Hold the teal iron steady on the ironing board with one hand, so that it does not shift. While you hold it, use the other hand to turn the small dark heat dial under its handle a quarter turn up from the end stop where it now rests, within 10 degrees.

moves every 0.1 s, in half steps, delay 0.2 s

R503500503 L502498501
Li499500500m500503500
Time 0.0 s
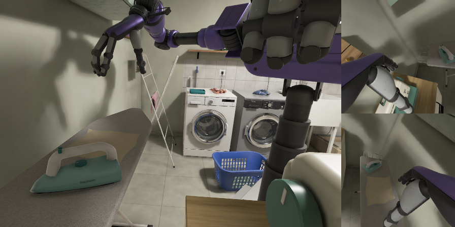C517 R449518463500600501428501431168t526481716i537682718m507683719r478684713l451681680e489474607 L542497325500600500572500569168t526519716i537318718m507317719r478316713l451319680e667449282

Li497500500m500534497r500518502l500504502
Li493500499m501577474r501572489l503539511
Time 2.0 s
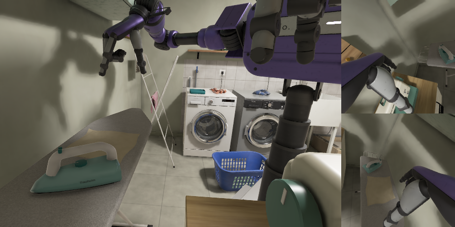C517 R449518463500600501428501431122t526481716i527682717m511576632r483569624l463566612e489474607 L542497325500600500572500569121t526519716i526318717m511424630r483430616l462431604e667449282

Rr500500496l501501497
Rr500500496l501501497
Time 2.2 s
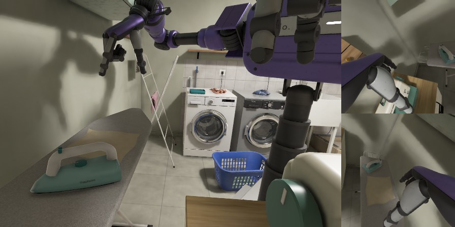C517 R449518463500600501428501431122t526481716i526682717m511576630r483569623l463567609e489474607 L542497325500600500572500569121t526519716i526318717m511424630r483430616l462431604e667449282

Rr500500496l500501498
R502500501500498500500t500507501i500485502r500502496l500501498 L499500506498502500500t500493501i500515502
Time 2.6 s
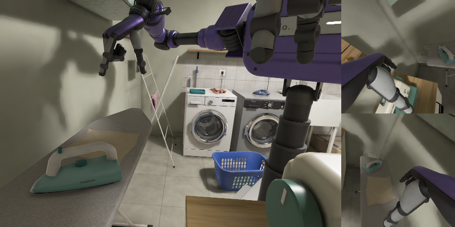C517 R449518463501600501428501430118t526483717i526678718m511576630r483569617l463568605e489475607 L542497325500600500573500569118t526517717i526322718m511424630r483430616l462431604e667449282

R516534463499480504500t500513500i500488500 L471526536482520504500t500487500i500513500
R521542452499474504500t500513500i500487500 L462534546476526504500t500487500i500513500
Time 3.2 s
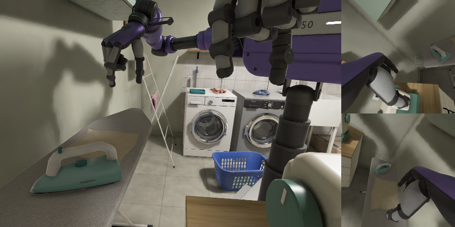C517 R454529450498600501447500415077t526508718i527648719m511576630r483571616l463569604e483488597 L531506335495598479587515548077t527492718i526353719m511424630r483430616l462431604e656451286

R512534446495472505500t500511500i500488500 L462538550477530507500t500489500i500512500
R506528447495472503500t500511500i500488500 L462538548477530507500t500489500i500512500
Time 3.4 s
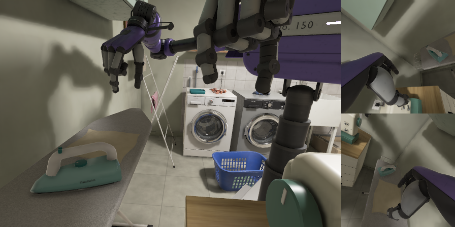C517 R456534442496600501459499409063t527518718i527638719m511576630r483571616l463569604e481493593 L526511340490594468592521534062t527482718i526363719m511424630r483430616l462431604e652451288

R504526448495474503500t500510500i500488500 L464538548479528507500t500489500i500512500
R498522449495474503500t500510500i500488500 L464538548479528507500t500490500i500511500e472530511
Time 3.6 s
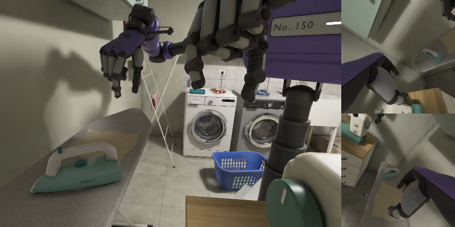C517 R456537438495600500467498406055t527523718i527633719m511576630r483571616l463569604e479499588 L522514343486592463594524525054t527477718i527369719m511424630r483430616l462431604e648453290

R494520448497474503500t500510500i500489500 L464540546479530505500t500490500i500504500e476526510
R491516447495472505500t500510500i500495500e484536448 L462540546479530505500t500490500i500505500e478526509
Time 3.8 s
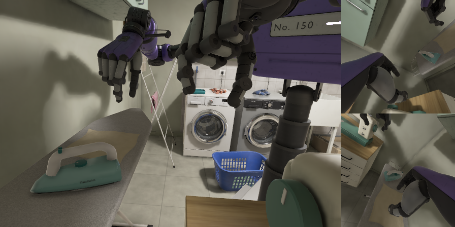C517 R456540432495600499477498403045t527529718i527626719m511576630r483571616l463569604e478503582 L517518348481588457595528513044t527470718i527376719m511424630r483430616l462431604e644454292

R491518447495472505500t500510500i499496500e483546428 L463540544479530507500t500489500e480532509
R488512447495474505500t500499500i499499500 L464538546479530507500t500498500i500505500r499500499e483530506
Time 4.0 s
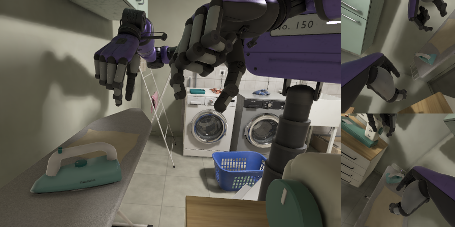C517 R455542426494600498487497401036t526535718i527620720m511576630r483571616l463569604e476506576 L513522352475584451596529500037t527464718i527377719m511424630r483430616l462431604e640455294

R488514449497474503500t500507499i500489498m500501498r500500498l500500499 L465540545479530507500t501488498i501515497m500500496r499499496l501500497e481534508
R484512448495474505500t500504500i500498500m500501500r499500500l500500501 L463540544479530507500t500495499i500503499m500499500r500500499l501500500e485532506
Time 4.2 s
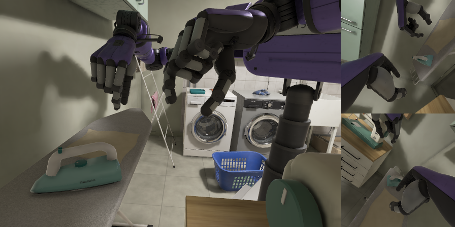C517 R454544420493600497498497400032t526540718i527620720m511576630r483571616l463569604e474510570 L508526356468579447595530487031t526459718i527380720m511424630r483430616l462431604e637456296

R484510448495474505500t500510499i500493499m500500499r500500499l500500499 L465542541479530505500t500498500i499497500m500500501r500500501e483534508
R484504448495474505500t501518497i502486497m500500496r500501495l501501496 L465538541479530505500e485526508
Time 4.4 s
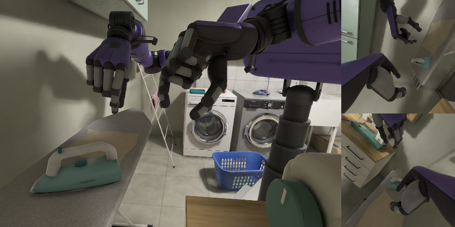C517 R452546414492600496509496400026t526542717i527614719m511576628r483570615l463569604e472513563 L503530361461573444592530475021t527453716i528388718m511424627r482430613l463431603e634458297

R482508451497474505500t500500501i500501500m499500501r500500501l501500500 L465542541479530505500i499496501e485532508
R480508449495474505500t500496501i500507501r500500502 L462540540479532507500e486530510
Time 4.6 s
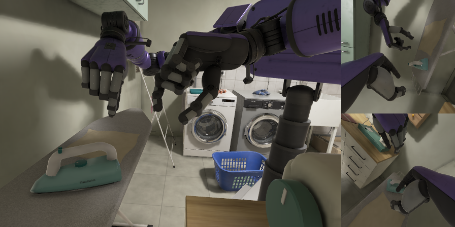C517 R450547409492599494519496402018t527549716i527611718m511576627r483571614l463569603e471515555 L499534365455568442589528463026t527455717i527382719m511424630r483430615l463432604e631460300

R480510449497474505500 L464544539479532505500
R480506449497474505500 L461540536479532507500
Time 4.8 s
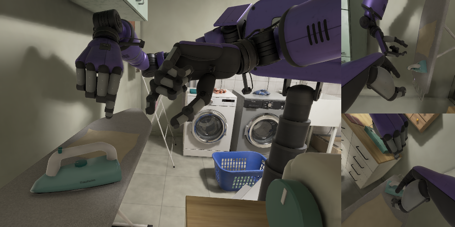C517 R448548403491599493530496405020t527548717i528613719m510576629r483570615l463569603e470516548 L494538369447561441584525451028t527456717i527380719m511424630r483430615l463431604e628461302

R482506449497474505500m499500500 L463544535479530505500
R480508449497476507500 L462546532479530505500e489528507
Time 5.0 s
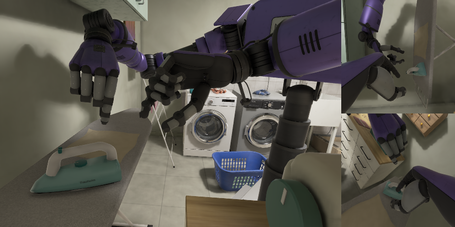C517 R445549397491599491540495408025t526545717i528617719m510576630r483571616l463569604e469517540 L489542373440555442577522440028t527456717i527380719m511424630r483430616l463431604e626463303

R480508449497476507500 L458544532479532505500m499500500e488526509
R480506449497474507500i500501500 L457546527481532505500e491530506
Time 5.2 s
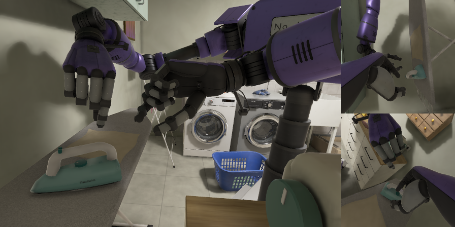C517 R442550390491599490551496414025t526545717i528617719m510576630r483571616l463569604e468517531 L483548378432547444568516429028t527456717i527380719m511424630r483430616l463431604e623465305

R482506449497474507500m499500500 L456550521480530503500
R483506453497478507500 L458548514480528503500
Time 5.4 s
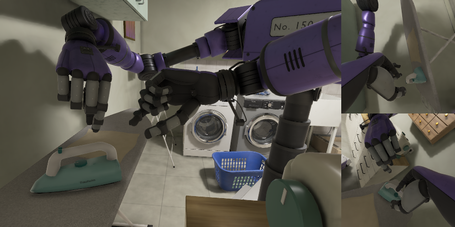C517 R440551386491599488558495419025t526545717i528617719m510576630r483571616l463569604e468516522 L479551380427543447562511423028t527456717i527380719m510424630r483430616l463431604e621467307

R485504462499482504500i501501500m499500500 L463542511484524504500i501500500
R489500472499486504500m498500500 L473530508488520503500
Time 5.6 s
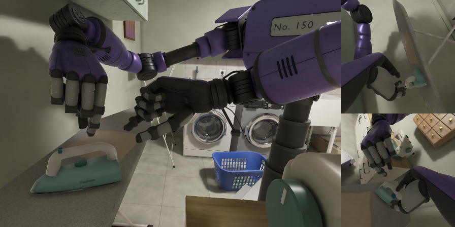C517 R438552380492599487566495425025t526545717i529617719m509576630r483571616l463569604e468515514 L474557382421538451555505416028t527456717i527380719m510424630r483430616l463431604e619469309

R496500482499492504500 L482518504494514501500m499500500
R500500492499498504500i501501500 L492508502498508500500
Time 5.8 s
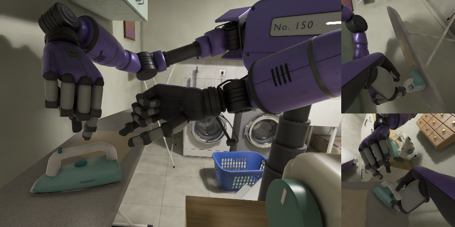C517 R437553376492599486571495430025t526545717i530618719m509576630r483571616l463569604e468513508 L470560383418534454549501413028t527457717i528381719m510424630r483430616l463431604e618472310

Ri502501500 L498502500e503516497
Le503510497
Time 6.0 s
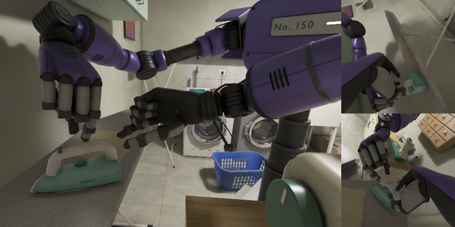C517 R437553375492599486572496431026t526545717i530618719m508577630r483571616l463569604e468513506 L469562384416533457546499411028t527457717i528381719m510424630r483430616l463431604e619473310

Rm499500500 Lm499500500
hold
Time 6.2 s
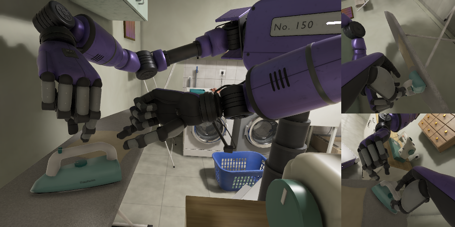C517 R437553375491599486572497430026t526545717i532618719m507577630r483571616l463569604e468512506 L469561383416533457546500411028t527457717i528381719m510424630r483430616l463431604e619473310

hold
Lm499500500
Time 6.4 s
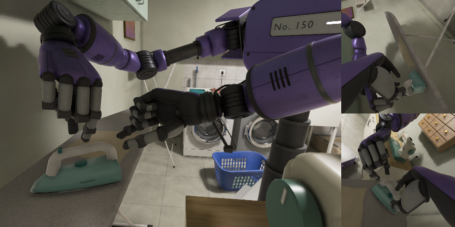C517 R436553375491598486572497430026t526545717i532618719m507577630r483571616l463569604e468513506 L469562383416534457545500411028t527457717i529381720m509424630r483430616l463431604e619473310

R503496503 L503494503i500499500m498500500
Rm499500500 Lm499500500
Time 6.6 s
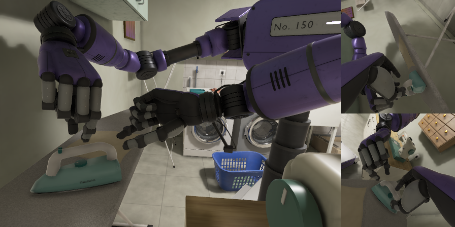C517 R436553375491598485572497430026t526545717i533618719m507577630r483571616l463569604e468513506 L469562383416534457545500411028t527457717i529381720m509424630r483430616l463431604e619473310

Li501500500m499500500
Ri501500500 Li501500500
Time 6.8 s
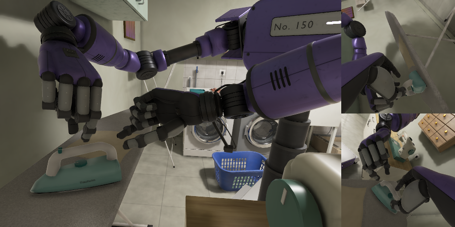C517 R437553375491598485572497430026t526545717i533618719m507577630r483571616l463569604e468513507 L469561384416534457545500411028t527457717i529380720m508424630r483430616l463431604e619472310

Li502500500m499500500
Rm499500500 Li500499500m499500500
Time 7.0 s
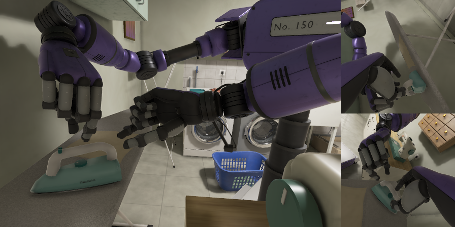C517 R437553375491598485572496430026t526545717i533618719m506577630r483571616l463569604e468513507 L469561384416534457546500411028t527457717i530380720m508424630r483430616l463431604e619472310

R502496501 Lm499500500
Li499500500m499500500
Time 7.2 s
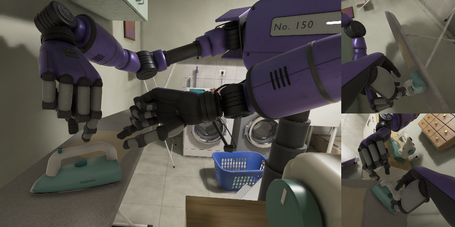C517 R437553375491598485572496430026t526545717i534618719m506577630r483571616l463569604e468513507 L469561384416534457546500411028t527457717i532380720m507424630r483430616l463431604e619472310

hold
Rm499500500 Lm499500500
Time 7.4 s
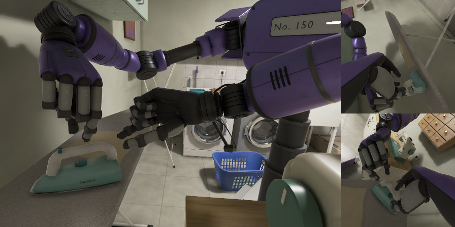C517 R437553375491598485572496430026t526545717i534618719m506577630r483571616l463569604e468513507 L469561384416534457546500411028t527457717i531380720m507424630r483430616l463431604e619472310

Li501500500m499500500
Ri501500500 Lm498500500
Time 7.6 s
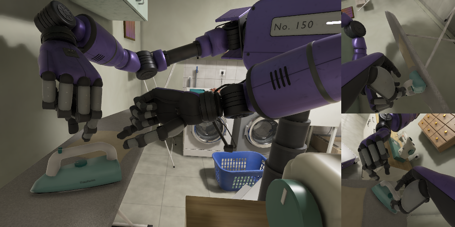C517 R437553375491598485572497430026t526545717i534618719m506577630r483571616l463569604e468513507 L469561384416534457546500411028t527457717i531380720m507424630r483430616l463431604e619472310

Rm499500500
hold
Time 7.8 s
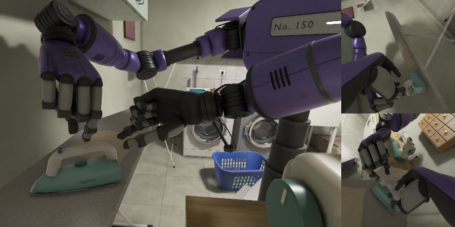C517 R437553375491598485572497430026t526545717i535618719m505577630r483571616l463569604e468513507 L469561384416534457546500411028t527457717i533380720m506424630r483430616l463431604e619472310

Rm499500500 Lm499500500
Rm499500500 Li500499500
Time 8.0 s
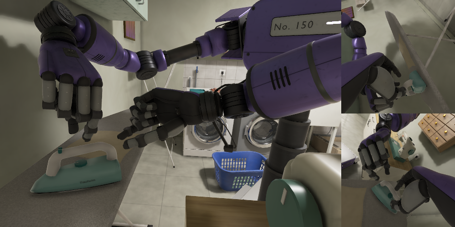C517 R437553375491598485572496430026t526545717i536618719m505577630r483571616l463569604e468513507 L469561384416534457546500411028t527457717i533380720m505424630r483430616l463431604e619472310

Lm498500500
Rm499500500
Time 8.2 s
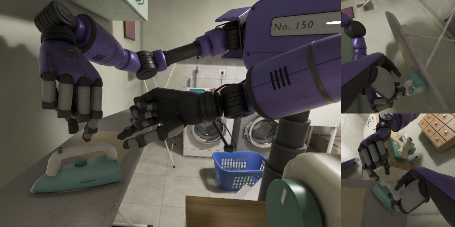C517 R437553375491598485572496430026t526545717i536618719m504577630r483571616l463569604e468513507 L469561384416534457546500411028t527457717i534380720m505424630r483430616l463431604e619472310

Ri500501500m498500500 Li500500499
Lm498500501
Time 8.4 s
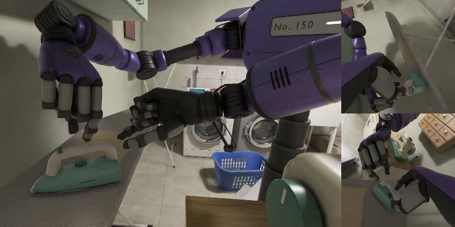C517 R437553375491598485572496430026t526545717i536618719m504576630r483571616l463569604e468513507 L469561384416534457546500411028t527457717i534380720m504424629r483430616l463431604e619472310

Rm499500500
hold
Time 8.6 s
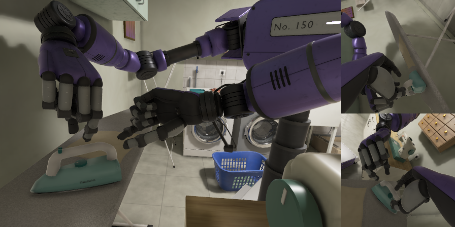C517 R437553375491598485572496430026t526545717i537619719m503576630r483571616l463569604e468513507 L469561384416534457546500411028t527457717i535380719m504424630r482430616l463431604e619472310

R502498500500498500500i499499500 L500498502t500496500i499500500m500499500
R503500495500496500500 L496498499i499504500
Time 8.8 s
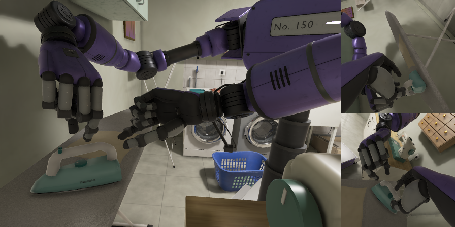C517 R437553375491598485572497430026t526545717i537619720m503576630r483571616l463569604e468513507 L469561384416534457546500411028t527456717i535379719m503424630r482430616l463431604e619472310

R507502486500494502500 L491500496
R512506473500490502500 L483504490t500497500i499505500
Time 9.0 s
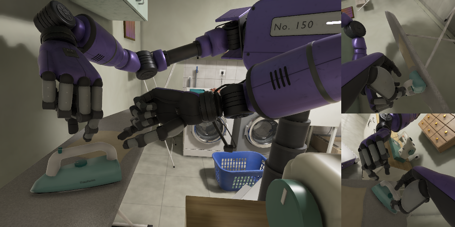C517 R437553375491598485573496431026t526545717i537619720m503576630r483571616l463569604e469512506 L468561383416534457546500411025t527454717i535379719m503424629r482430616l463431604e619473310

R515512466500486502500 L478506487i499505500
R512524471500488502500 L474506484t500496499i500500499m500499500r500500499l500500499
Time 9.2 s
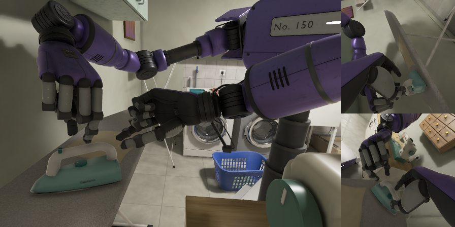C517 R438554372491598485575497434026t526545717i537619720m503576630r483571616l463569604e469512502 L467562382416534457546500411024t527452717i535380719m503425629r482430616l463431604e618473310

R508534484 L474506488t499501501i499496500m500499501r500500501l501500500e494530508
R503540497498498500500 L477506489t499500501i499504500r500500501l501500500e497528505
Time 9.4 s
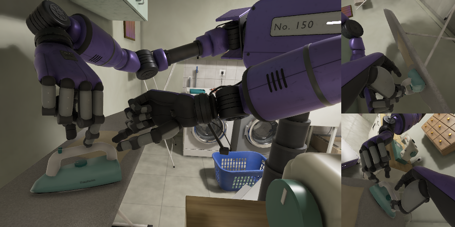C517 R439556368492599485578497438026t526545717i537619720m503576630r483571616l463569604e470512497 L464563380416534457546500411021t527451717i535381719m503425629r482430615l463431604e618475311

R502540501 L482504492t500493499i500505499m499500499r500500499l500500499e497530505
R502538501 L484504493t502477494i502520495m500500495r500500495l500500496e497530505
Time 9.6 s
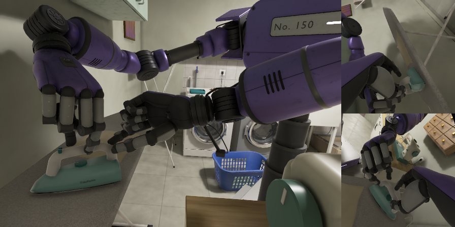C517 R439561368492599485579497439026t526545717i537619720m503576630r483571616l463569604e471513496 L461564379416534457546500411024t526451718i535378720m503424629r483430616l463432604e617476311

R502534501 L488502495t500501500i499499500m500499502r500499500l500500501e497528505
R502526501 L493500497t499505501i498493501m500499503r500500502l501500501e497526505
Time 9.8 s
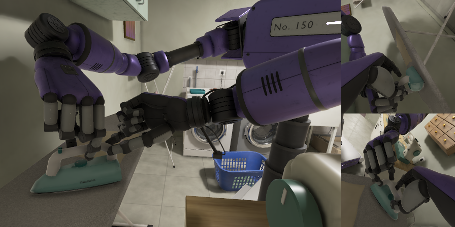C517 R439565367492598484579496439026t526545717i537619720m503576630r483571616l463569604e471516497 L459565378416534457546500411011t527442716i536386718m503425627r483430614l462431603e617477312

R502520501 L496498501t501495499i498500500m501499500r500499499l501500499e497524505
R502512501 Lt502476493i499522494m502501494r500500495l501499495e497522505
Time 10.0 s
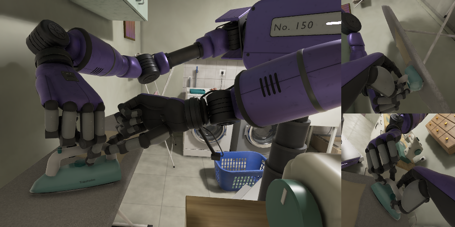C517 R439568368492598484579496439026t526545717i537619720m503576630r483571616l463569604e472517497 L458565377416534457546500411016t526445717i536382719m504424629r483429615l463432604e617477312

R502506501 Lt503469490i500530491m503501494r500500495
Li499521493m503500494r500500495l501499496
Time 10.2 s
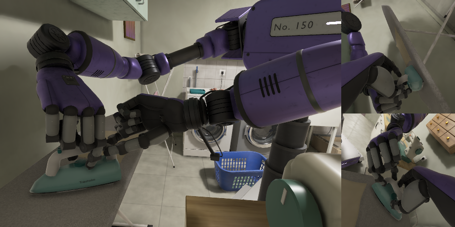C517 R439570368492598484579496439026t526545717i537619720m503576630r483571616l463569604e472518497 L457565377416534457546500411004t527437715i536389717m505424625r483429612l463431601e616478312

Lt502478493i498519494m503500494r500499495l501499496
R500496502 Lt502482494i497516495m503500495r500499495l501499496
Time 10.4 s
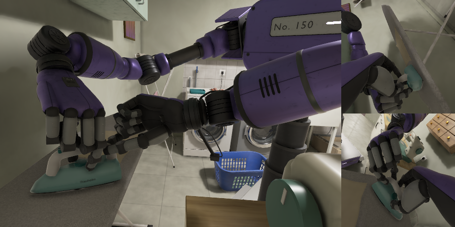C517 R439571367492598484579496439026t526545717i537619720m503576630r483571616l463569604e472518497 L457565377416534457546500411002t527436714i536390717m507425622r483430610l463430599e617478312

Lt502484495i497513496m502500495r500499495l501499496
Lt502489497i497510497m501500495r500499495l500499496
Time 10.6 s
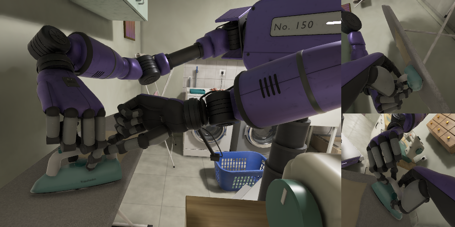C517 R439571367492598484579497439026t526545717i537619720m503576630r483571616l463569604e472518497 L458566377416534457546500411002t526435715i534390717m509425618r483429606l463430596e617478312

Lt502494499i498505499m501499495r499499495l500499496
L500492500t500501500i498499500m501499495r499499495l500499496
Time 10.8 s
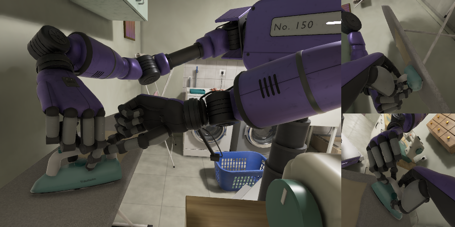C517 R439571367492598484579496439026t526545717i537619720m503576630r483571616l463569604e472518497 L458565377416534457546500411002t527435715i531389717m510424615r483429603l463429593e617478312

Lt499506501i498494501m501498496r499499496l500499497
Lt498507501i498494501m500498499r500497498
